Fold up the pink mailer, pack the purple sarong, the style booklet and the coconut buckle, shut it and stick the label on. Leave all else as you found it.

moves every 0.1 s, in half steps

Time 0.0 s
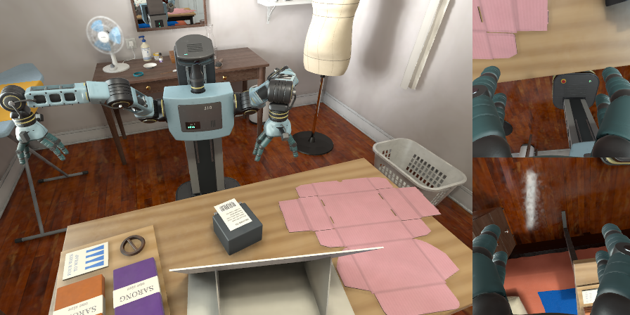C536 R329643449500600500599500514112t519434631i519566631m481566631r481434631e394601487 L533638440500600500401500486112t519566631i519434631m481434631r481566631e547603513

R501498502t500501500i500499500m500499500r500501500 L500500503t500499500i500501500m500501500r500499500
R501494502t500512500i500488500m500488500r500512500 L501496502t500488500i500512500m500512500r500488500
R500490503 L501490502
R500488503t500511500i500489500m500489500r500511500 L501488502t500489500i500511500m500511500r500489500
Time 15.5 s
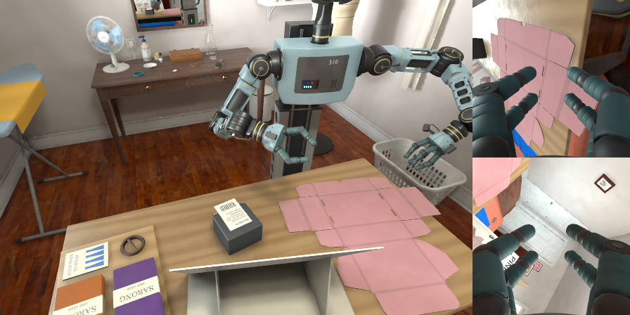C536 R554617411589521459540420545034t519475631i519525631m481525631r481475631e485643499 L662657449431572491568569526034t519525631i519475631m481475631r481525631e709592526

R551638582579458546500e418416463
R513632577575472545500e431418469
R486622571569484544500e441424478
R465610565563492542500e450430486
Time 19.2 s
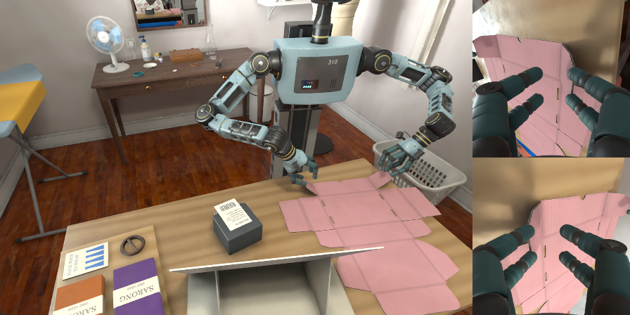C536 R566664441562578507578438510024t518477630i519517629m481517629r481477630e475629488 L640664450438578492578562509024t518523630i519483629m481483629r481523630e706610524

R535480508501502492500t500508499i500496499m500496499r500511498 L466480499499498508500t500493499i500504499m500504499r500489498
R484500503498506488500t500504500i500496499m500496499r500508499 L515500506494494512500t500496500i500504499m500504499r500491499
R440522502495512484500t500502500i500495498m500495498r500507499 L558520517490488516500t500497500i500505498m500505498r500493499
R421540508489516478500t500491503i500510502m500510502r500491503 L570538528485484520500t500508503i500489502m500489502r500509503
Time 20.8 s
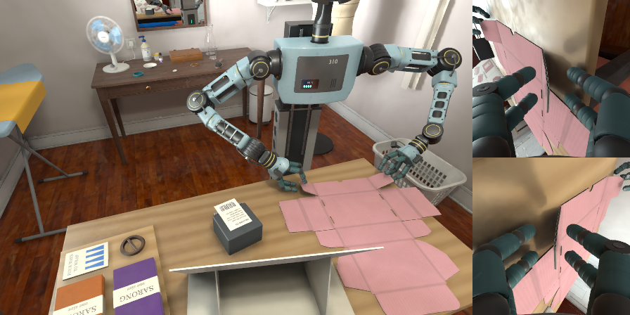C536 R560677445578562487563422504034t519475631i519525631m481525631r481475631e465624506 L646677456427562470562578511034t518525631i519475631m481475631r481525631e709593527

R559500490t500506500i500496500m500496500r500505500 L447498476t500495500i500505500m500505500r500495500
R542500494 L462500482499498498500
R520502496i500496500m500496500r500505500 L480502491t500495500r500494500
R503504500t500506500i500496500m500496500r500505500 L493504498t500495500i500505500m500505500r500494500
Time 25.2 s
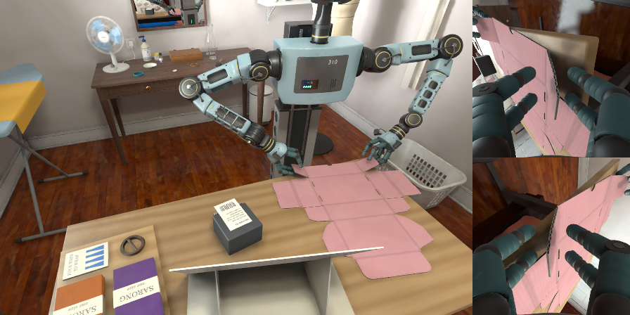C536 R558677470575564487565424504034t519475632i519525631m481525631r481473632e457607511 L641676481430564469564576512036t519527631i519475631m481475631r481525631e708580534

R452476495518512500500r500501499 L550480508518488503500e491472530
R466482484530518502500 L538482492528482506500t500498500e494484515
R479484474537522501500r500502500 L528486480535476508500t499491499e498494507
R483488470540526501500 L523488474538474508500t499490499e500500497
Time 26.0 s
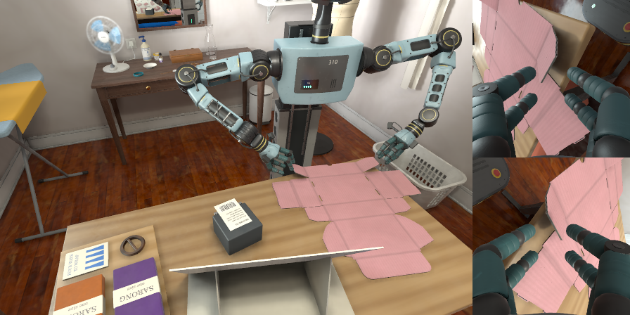C536 R549672463572569495562432461034t519475632i519525631m481525631r481475631e455598507 L652672476431569477551568553035t518526631i519475631m481475631r481525631e707577536

R489488468540526501500 L518488472540474508500
R488488469540528501500 L520488471540474508500
R488488469540528501500 L520488471540472508500
R488490469542528502500 L518490472540472508500
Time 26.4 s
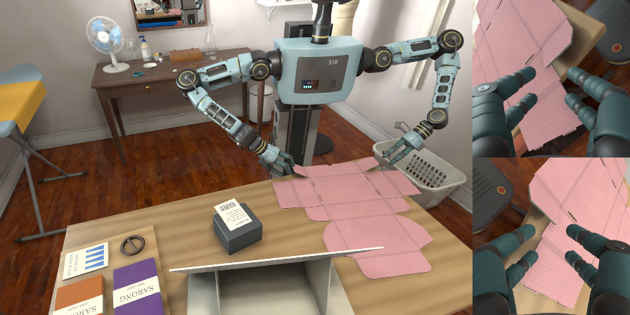C536 R547670458571570500555445437034t519475632i519525631m481525631r481475631e456603506 L655670471431570483538555574035t518526631i519475631m481475631r481525631e708578534

R488490466541528503500 L518490472540472508500
R489490468541528503500 L517490470540472508500
R492490468540528501500 L516490469540472508500
R495492468540528501500 L514492470539472510500
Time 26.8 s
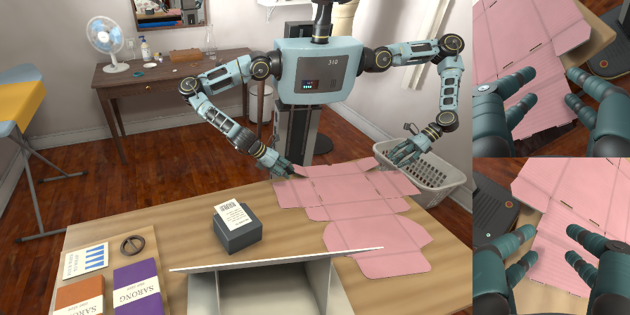C536 R545669452571571505543463418034t519475632i519525631m481525631r481475631e458609505 L658668466430570489522537590035t518526631i519475631m481475631r481525631e709582531

R496492467540528501500 L512494470538470508500
R498494468537532504500 L509494470536468507500
R499494467535534505500 L506494469537466504500
R502496467533536506500 L506494469535464502500
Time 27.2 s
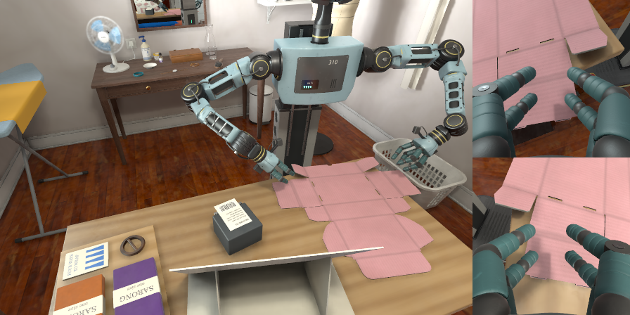C536 R545668447571570509528483405034t519475632i519525631m481525631r481475631e461614502 L660668461429570492504517599035t518526631i519475631m481475631r481525631e709587529

R503496469533536506500 L503496469534464501500
R506498469533536506500 L502496467533464502500
R506498467533536506500 L501498466533464502500
R506496467533536506500 L501496466533464502500
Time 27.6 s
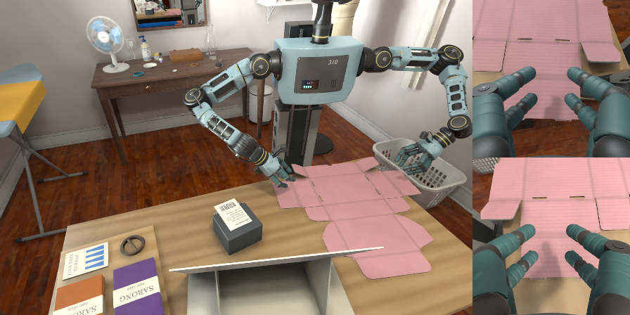C536 R546667441570571508508504400034t519475632i519525631m481525631r481475631e463618498 L660667455430571491484497599035t518526631i519475631m481475631r481525631e709591527

R506496467532536505500 L499498467534464501500
R508496468531536506500 L499496467534464501500
R508498468532536508500 L499498467535464502500
R508498468533536506500 L501496466534464503500
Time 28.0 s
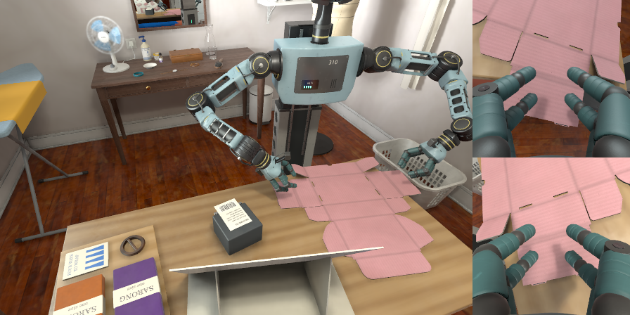C536 R547667435569572508487522403034t519475632i519525631m481525631r481475631e466621494 L661667449431572491464477591035t518526631i519475631m481475631r481525631e709596524

R508498468533536506500 L501496466533464502500
R508498468533536506500 L499498467533464502500
R508498468533536506500 L499498467534464501500
R508496468533536506500 L499498467534464501500
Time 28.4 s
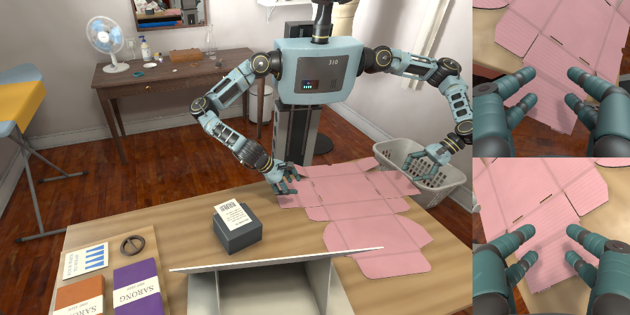C536 R549667430568573508467540414034t519475632i519525631m481525631r481475631e470623490 L661667444432573491448460575035t518526631i519475631m481475631r481525631e708601520

R508496468532536508500 L501496466534464501500
R508498468532536508500 L499496467533464502500
R508498468532536508500 L499498467533462502500
R508498468533536506500 L499498467533462502500
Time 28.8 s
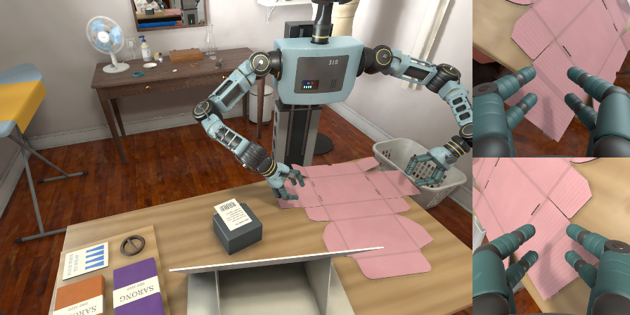C536 R550666424567574508450553432034t519475632i519525631m481525631r481475631e474625485 L661666438433574492435447554035t518526631i519475631m481475631r481525631e706606516

R506496469531536506500 L499498467533466502500
R505498478521526504500 L498498478524476501500
L498498488
R500498497 L499498498
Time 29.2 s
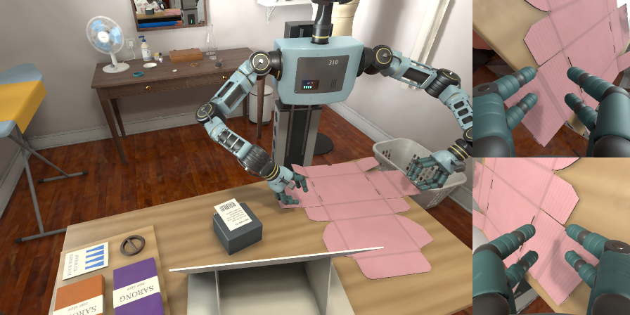C536 R551666420566574508439560449034t519475632i519525631m481525631r481475631e476625482 L661666433433574493428439534035t518526631i519475631m481475631r481525631e705608512

hold
R498498501500500500500
hold
hold
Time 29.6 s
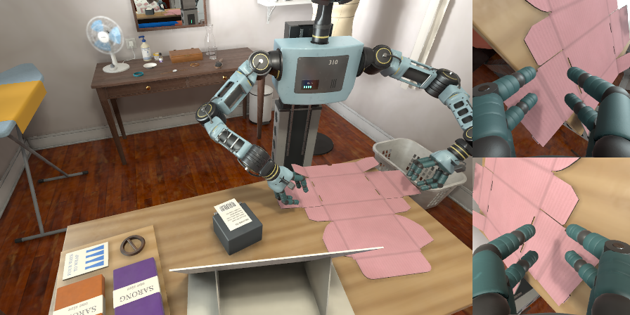C536 R551666419566574508438560450034t519475632i519525631m481525631r481475631e476625482 L661666433434574492428439534035t518526631i519475631m481475631r481525631e705608512

hold
R511508494510512502500 L490506490510488500500
R523516484519524505500 L481516477520476499500
R532524476529534507500 L472524466528466500500
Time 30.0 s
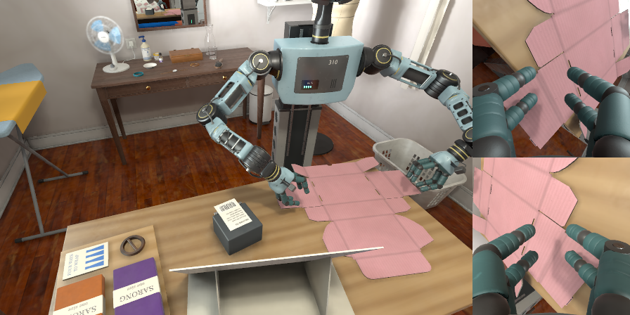C536 R552667418566575508435562456034t519475632i519525631m481525631r481475631e478626480 L660667432434575492426438527035t518526631i519475631m481475631r481525631e704610510

R537526473530536509500 L470526463531464500500
R535526474530538509500 L471526464531462500500
R534528478529536507500 L472528469530464499500
R527538483521528506500 L475538476522474498500
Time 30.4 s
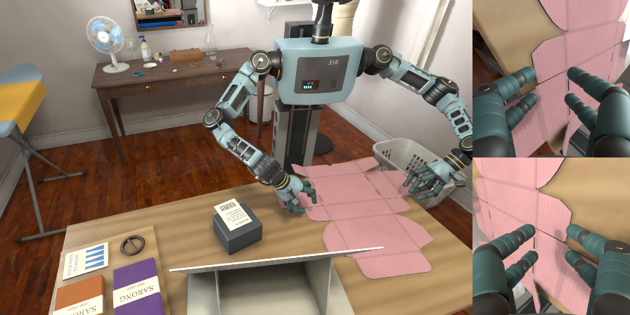C536 R558672414564576508426565482034t519475632i519525631m481525631r481475631e484628476 L655672425435576493424435500035t518526631i519475631m481475631r481525631e700614504

R521550491 L477550485513484500500
R512542496504508502500 L487540493504494499500
R506524501 L493524498
hold
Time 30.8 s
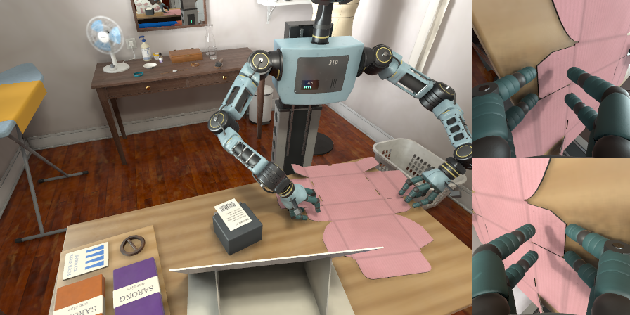C536 R561678412564577508424564491033t519475632i519523630m481523630r481475631e488630474 L653678423436576493424436491033t518526631i519476631m481476631r481525631e697617501

Ri500502501
Li500498501m500498501
Rm500503502
R505502503i500504502 L493502501i500497501m500497501
R513502503m500504502 L484502500
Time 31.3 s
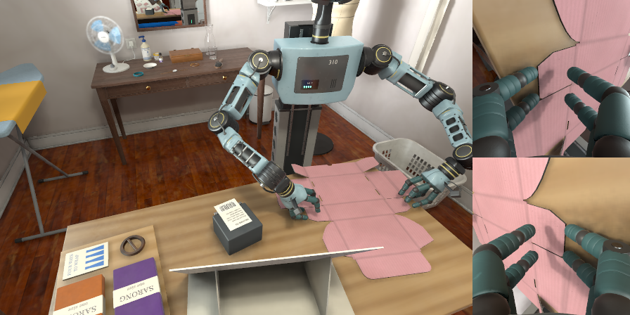C536 R561678412563577507424564491032t519475632i519523631m481523631r481475631e488630474 L652678423436577493424436491032t518526631i519477630m481477630r481525631e697618501

R521502504i500505502m500505501 L479502499i500496501m500496501
R527502504m500505501 L474500500
R525492505i500505501m500506501 L476490499i500495502m500495502
R522476505i500505501 L477472501
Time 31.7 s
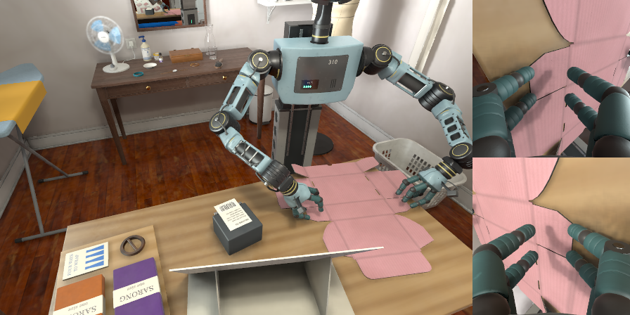C536 R564677412563578507423563491037t519475632i519528632m481528632r481475631e490631474 L649677423437577492423437491038t518526631i519472632m481472632r481525631e697618500

R522460505 L476458499
R525448505i500499500m500498500e500486487 L473446499i500503500m500502500
R530440509i500494499m500493499e502484483 L469442500i500507499m500507499
R539444510i500490499m500490499 L459444500i500510499m500510499
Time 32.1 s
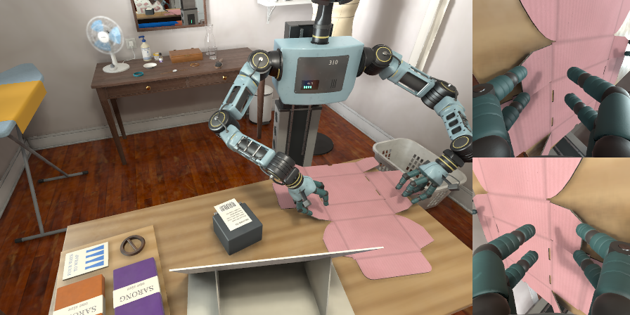C536 R567669413562578507422562491045t519475632i519536632m481537632r481475631e489628472 L647669422438578492423437491045t518526631i519465633m481465633r481525631e698615501

R547450511i500487499m500486499 L450452499i500513498m500513498
R557460510i500484498m500484498 L442460498i500515498m500515498
R538478508502494493500i500483498m500483498 L460478499502504509500i500516498m500516498
R497502503508490491500i500486498m500486498 L503502503506508511500i500512498m500511498
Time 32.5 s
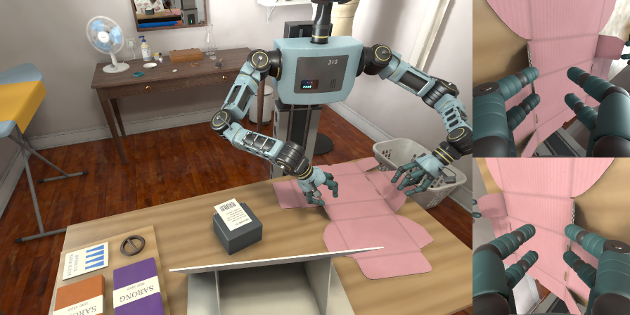C536 R573662413562578508423563490029t519475632i519520630m481520630r481475631e492627469 L640662422437577493423437491029t518526631i519480630m481480630r481525631e698614498

R457520494511486491500 L547520503510514512500
R436530488515482490500i500499501m500499500 L568528501512518511500i500499500
R441538478515476490500i500502501m500505501 L562536494513524513500i500496501m500495501
R458546470518474490500i500506501m500507501 L545544482516526513500i500493502m500493502
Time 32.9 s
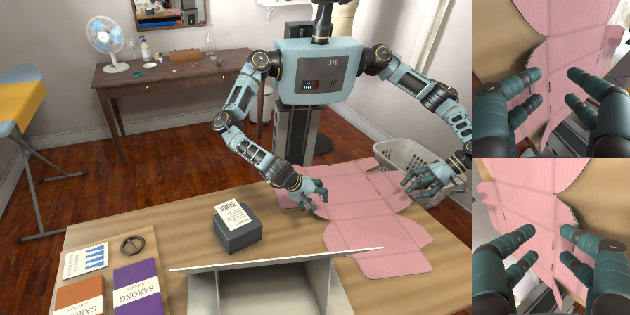C536 R564667411565573521427568488027t519475632i519518630m481519630r481475631e493627468 L650667421432573505427432495029t518526631i519481630m481480630r481525631e695616495

R475548466518472490500i500507501m500507501 L528550474516528513500
R489546470516476492500 L516546472514524511500i500495501
R494540471515480493500i500504501 L511544473510522510500
R498532481512482496500 L506532482509518508500
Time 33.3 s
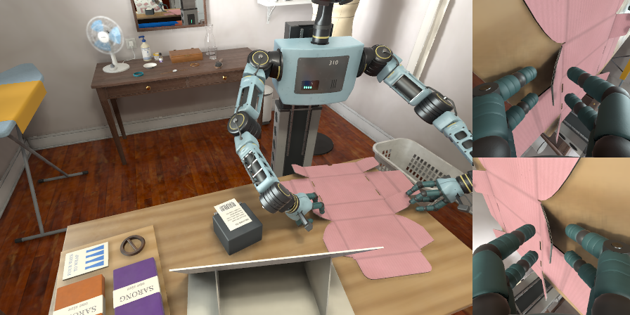C536 R562675405565566537433573486033t519475632i519524631m481525631r481475631e507623460 L653675416428566520432427498034t518526631i519475631m481476631r481525631e682618480

R498518491 L502518493507514505500
hold
L497498505
Ri500502500
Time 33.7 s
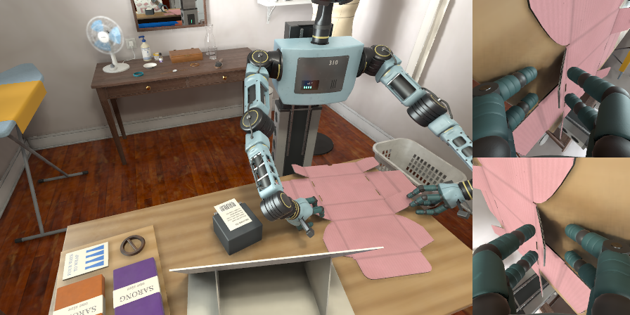C536 R562677404563565541434574485033t519475632i519523631m481525631r481475631e518618455 L654677415428565525433426500033t518526631i519476631m481475631r481525631e668615469

hold
Li500498500
Ri500503500
hold
R499498508
hold
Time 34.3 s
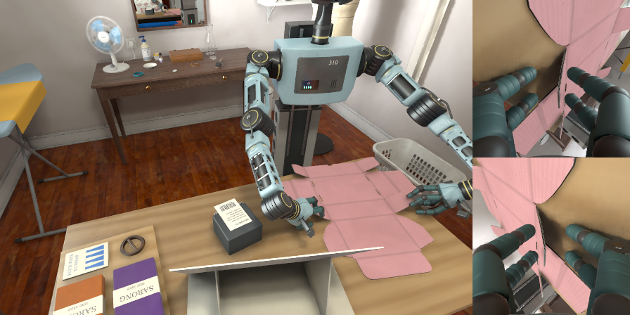C536 R562677404563566541434573484033t519475632i519524631m481525631r481475631e518618455 L654677415428565526433426500034t518526631i519476631m481475631r481525631e668614469

Ri500503501 Li500498501
Li500497501
hold
L497498505
Ri500504501
R512500511 L486500509
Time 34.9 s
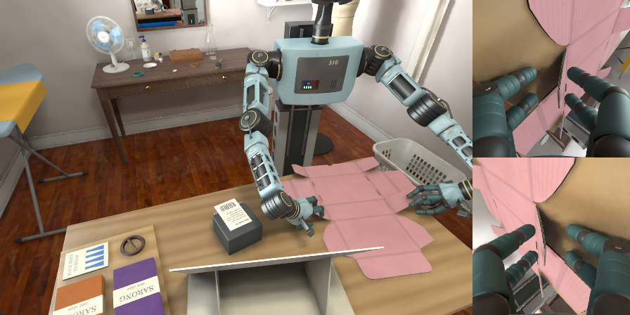C536 R562677405563566541434573484033t519475632i519524631m481525631r481475631e517619455 L654677415428565525433426500034t518526631i519476631m481475631r481525631e668614469

R528500521 L467498514
R545500533 L451498522i500496501
R553500540t500502500i500502501r500502500 L442498527500500500500t500498500i500498501m500502500r500499500
R543500534t500506500i500496501m500496501r500506500 L452498524t500494500i500504501m500505500r500495500
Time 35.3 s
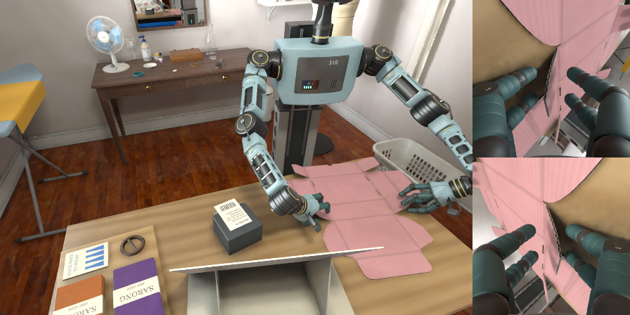C536 R569677409563566541434573484032t519475632i519524631m481525631r481476631e513623458 L647677418429566525432427500033t518525631i519476631m481476631r481525631e676619477

Ri500496500m500496500 L470500517i500504500m500506500
R509502511t500506500i500495500m500496500r500506500 L489502509t500494500i500505500m500505500r500495500
R498502504t500506500i500494500m500495500r500506500 L498502504t500494500i500506500m500505500r500495500
R495502504t500506500m500495500r500506500 L503502503t500494500i500506500m500505500r500495500
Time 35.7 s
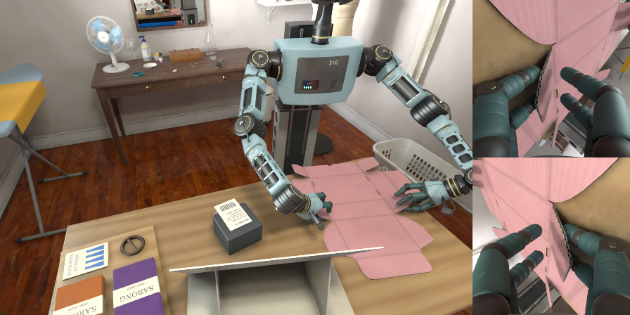C536 R571678411563566541434573484019t519483632i519518631m481520631r481483631e512625460 L644678419429565526433426500019t518517631i519482631m481482631r481519631e678621479

R494502502t500506500i500495500m500495500r500506500 L503502503t500494500i500506500m500505500r500495500
R494502502t500506500i500494500m500495500r500506500 L503502503t500494500i500506500m500505500r500495500
R494502502t500506500i500494500m500495500r500506500 L503502503t500494500i500506500m500505500r500495500
R494502502t500506500i500494500m500495500r500506500 L503502503t500494500i500506500m500505500r500495500
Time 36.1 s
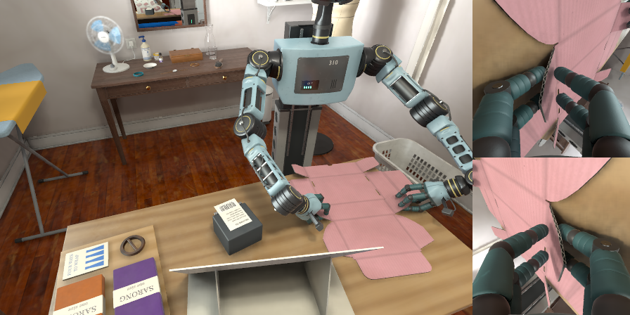C536 R570678411563566541434573484006t519490632i519513632m481514631r481490631e512625460 L645678419429565526433426500005t518510631i519488631m481488631r481513631e678621479

R494504502t500506500i500494500m500495500r500506500 L503502503t500494500i500506500m500505500r500495500
R494500505491500495500i500494500m500495500r500505500 L502498506490500500500t500495500i500506500m500505500r500495500
R495494509476500489500t500501499i500498499m500495500 L502494512475500505500t500499500i500501500m500506500r500495500e542502538
R494488515463498483500t500503498i500496498m500498499r500503498 L503488516461502506500i500501499m500500499r500495500
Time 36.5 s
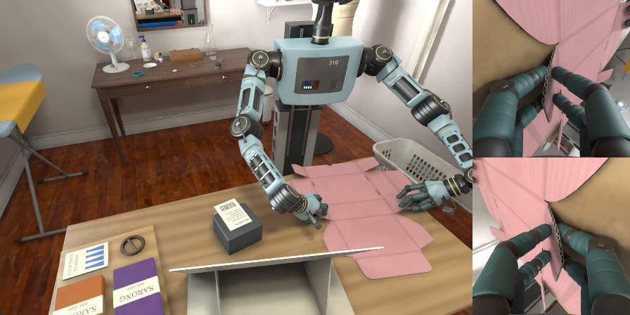C536 R569678411565566537436574479001t519494632i519511633m481510631r481493632e509627461 L646678419428566521433426506001t518507632i519490633m481492632r481509632e680622481

R494484518456498481500t500511494i500482491m500487493r500516491e423526548 L501486520454502509500t500492497i500511496m500507497r500493497
R495484519455498480500t500518491i500470483m500476486r500527483 L501484520451502509500t500484492i500524487m500519489r500481489
R494488518455496480500t500520488i500464476m500470481r500532478 L500486518451502509500t500478487i500534478m500530481r500472481
R494490518455496480500 L501488517451504509500t500478486i500536475m500531479r500470479
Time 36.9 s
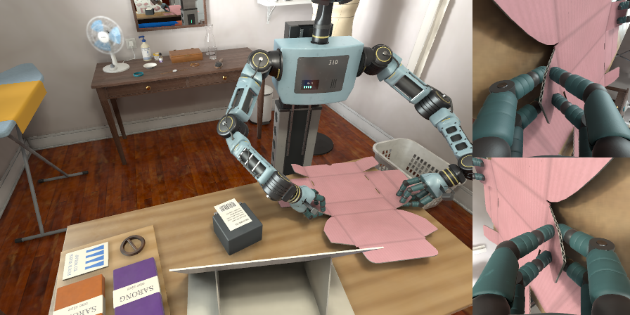C536 R569676413572566521445573459000t519498630i519510632m481508630r481495631e497631469 L646676422425566504437427527000t518504631i519491632m481493631r481507630e690622493

R493492516454494481500t500518489 L502490519449506508500t500480487r500471480
R494492518454494481500t500517490i500465477m500472482 L502492519449508508500t500480488
R494492518452492482500 L501492520451508506500i500535476
R494494518452492482500 L501492520451508506500
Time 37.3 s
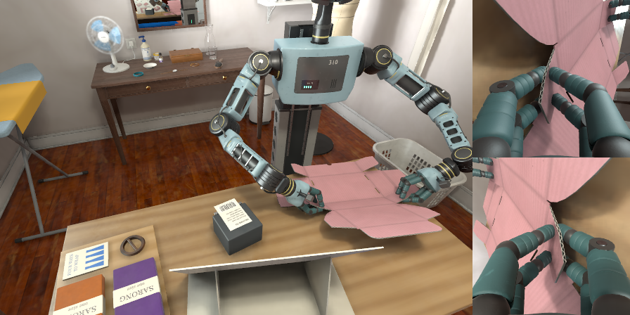C536 R568675415578562506454565439000t519498629i519510632m481508630r481495631e489634478 L646675424422562489442435549000t518503630i519491632m481493631r481506630e696622503

R494494518452492482500 L500494518450508505500
R494496518453490484500 L500496518450508505500
R494496518452490485500 L500496518448510503500
R494498518452488485500 L501498520450510502500
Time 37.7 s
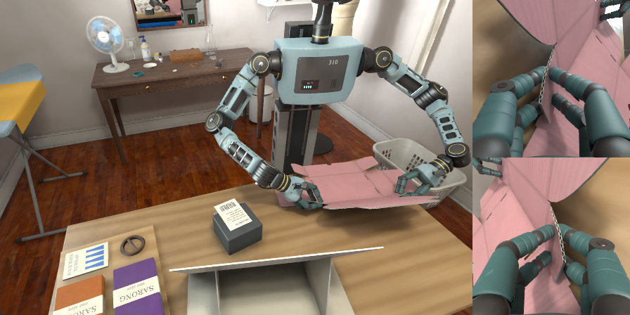C536 R568674418583555495463550422000t519498629i519510632m481508630r481495631e484636486 L646674427420555476446450568000t518503630i519491632m481493631r481506630e699622512

R495498519453488487500 L501498520450512502500
R495500519453488487500 L501500520450512502500
R494498518453486487500 L501500517450514502500t500481489
R495500517454482488500 L501500517453518502500
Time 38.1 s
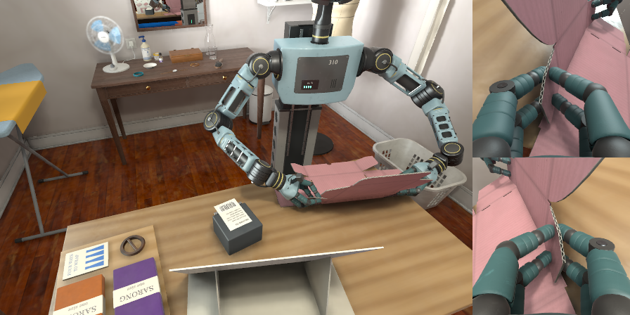C536 R567673421588546488472530409000t519498629i519510632m481508630r481495631e482639493 L646673429417546468452471583000t518503630i519491632m481493631r481507630e699623519

R496500514454480488500 L501502514454520501500
R494502512456476490500 L500502513456524500500
R494504512456476490500t500516491i500465476r500531478 L500504513456524500500
R496502511457474491500 L500504513458526498500e486520496
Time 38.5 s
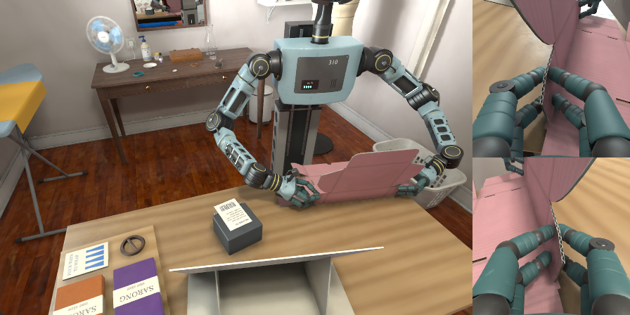C536 R567674422592537489485507401000t519498630i519510632m481508630r481494631e484641497 L646673431413537468463493593000t519503630i519491632m481494631r481507630e697627521

R496502511458472496500 L500504513458528496500
R498502510458470498500 L500502510460530492500
R496502508459470500500 L500502510460530489500
R496502508458470503500 L501502507461530488500
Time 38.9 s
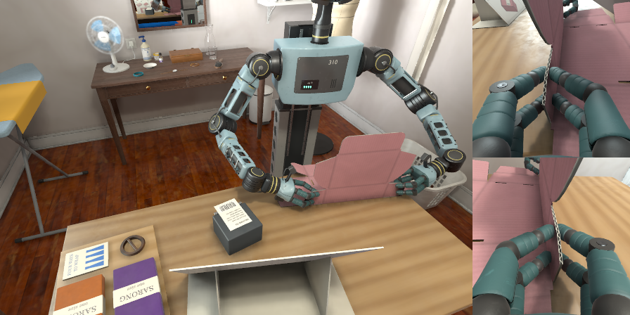C536 R566674424594533496501484401000t519498630i519510632m481508630r481494631e486643497 L646674433409533475479516596000t519503630i519491632m481494631r481507630e695630519

R498502507460470504500 L501504507461530488500
R498502507458470506500 L501504507463530486500
R498502507459470507500 L501504507462530485500
R498502507461470509500 L501504507464530481500
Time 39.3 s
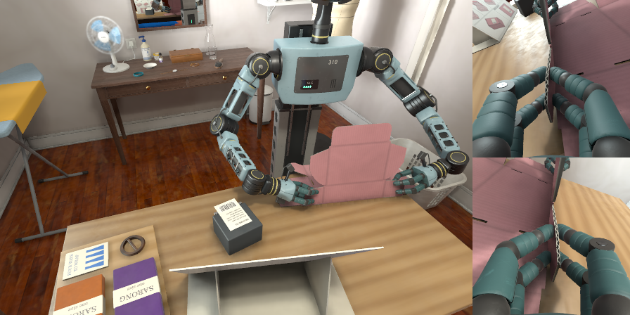C536 R566674425594534505518462409000t519497630i519510631m481507630r481494631e488643494 L645674434407534483497538593000t519504630i519491632m481494630r481507630e693631517

R498502507460472512500 L501504507464528478500t500482489i500535475
R499502506460472514500 L499506506464528475500
R501502507460474517500 L499506506464526475500
R501502507458476518500e486486489 L499506506463524473500
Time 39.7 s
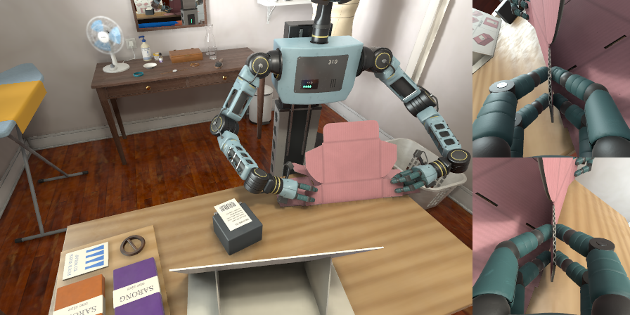C536 R566675427590542511535445424000t519496630i519509631m481507630r481495631e488642491 L645674436410541490516555582000t519505631i519493631m481494630r481507631e693631515

R501504507457480517500 L498506507463520473500
R500502510453484515500 L498504510460516473500t500480489i500533477m500528481r500470479
R500502513453486515500 L496502511459514474500
R502502512453488515500 L496502511457514476500e519478526
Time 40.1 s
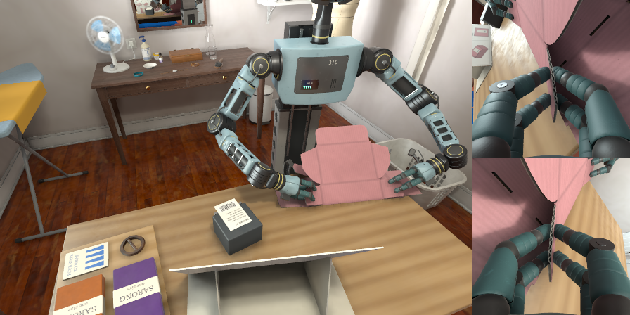C536 R566675428585551508546431445000t519496630i519508631m481507630r481495631e485641492 L645675437415551488532569565000t519506631i519493630m481495630r481507631e695629517

R502502512455488514500 L494502512457512476500
R502502512453490515500 L494504512457510473500
R501504514453490515500r500532476 L494506515457510473500
R501504514462492513500 L494508512465508477500r500469478
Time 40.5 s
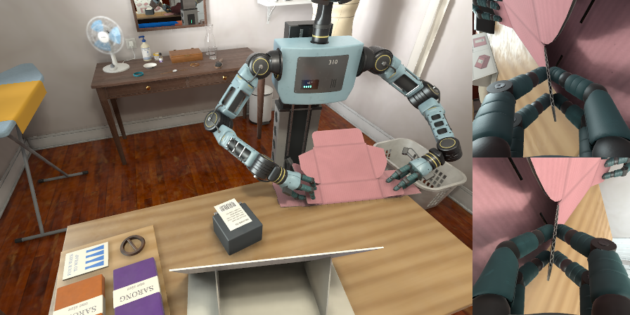C536 R566675429581558499555423466000t519498629i519511631m481506630r481493632e482640495 L644675438421558481545577545000t519503630i519490631m481495630r481508631e698625522

R500506510475496510500t499515492m500475483 Lt499483491r500468477
hold
Rt499512493i500463476
R500506500504504499500 L500508500503496500500t500486493
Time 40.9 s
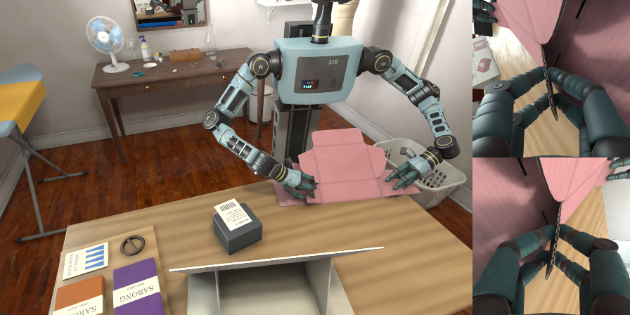C536 R566675430580560497557422472000t518499629i519512631m481505629r481492632e481639496 L644675439422559479548578540000t518501629i519488631m481495630r481508631e699624524

R500506497518508493500 L502508499518492509500
R499506493531510490500 L503506495528488516500
R498504491538514487500t500512494m500476484r500535474 L504504492535486521500r500466475
R498502488541516484500t500513494r500535473 L505504491537484524500
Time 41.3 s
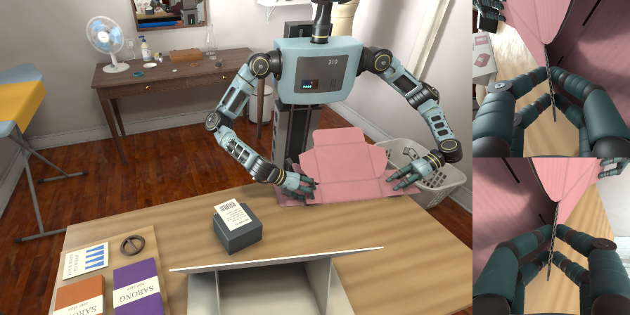C536 R566676429584554503549425455000t519497630i519510631m481506629r481493632e483640495 L644675438417554484538575554000t519504631i519491631m481495630r481508631e697627521

R498500488543516486500 L504502489537482524500t499483490m501527482r501467476
R497498490543518486500t500516492i500466477 L505500491539482522500
R496498493543520486500 L502498493539480522500
R498498494543522486500 L502498493540478521500
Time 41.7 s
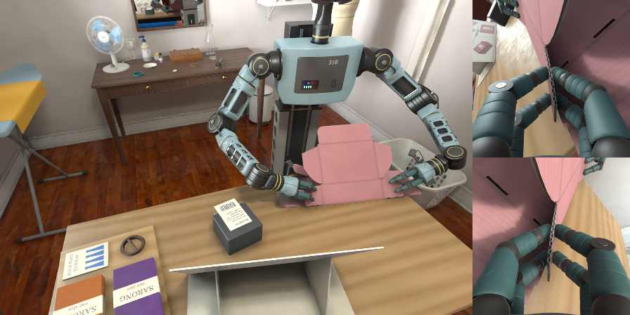C536 R566675427589545507538436433000t519496631i519509630m481506629r481494631e486641493 L645675437412545486522565573000t518504631i519492631m481495630r481508631e695629518

R498496494543522486500 L502498493542478523500
R498496494542522489500 L502498493540478521500
R499498493544522490500 L502498493539478520500
R499498493543522493500 L501498494540476517500
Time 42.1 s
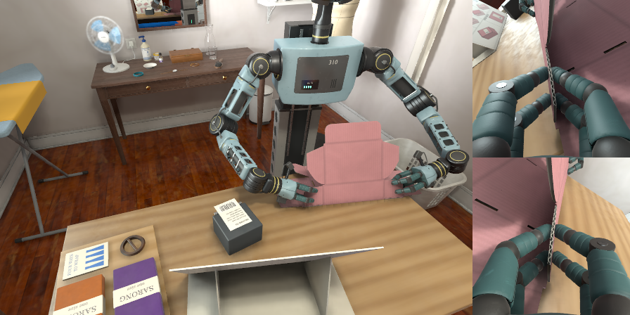C536 R566675426592538506525453415000t519496631i519509631m481506629r481494631e487643494 L645675435409537485505548588000t518505631i519492631m481495630r481508631e694631517

R499498493542524494500 L501496494541476516500
R499496496542524497500 L501496494541476513500
R499496496542526497500 L501496494541476513500i501535476m501526483r501467475e508490504
R499496496543526499500 L499496496542474510500
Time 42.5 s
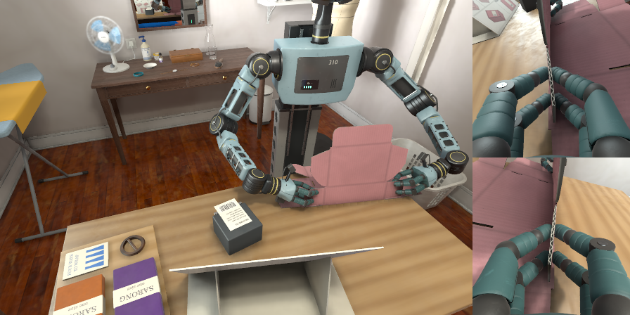C536 R566674425594535502511475404000t519496631i519509631m481506629r481494631e487643494 L645674434408534480489525596000t518505631i519492631m481495630r481507631e694631517

R501496494543526499500e490494503 L500496497542474510500
R502496496543524499500 L500496497542474510500
R502496499542524502500 L497496497542474510500
R502496499533520502500 L499496498533480506500
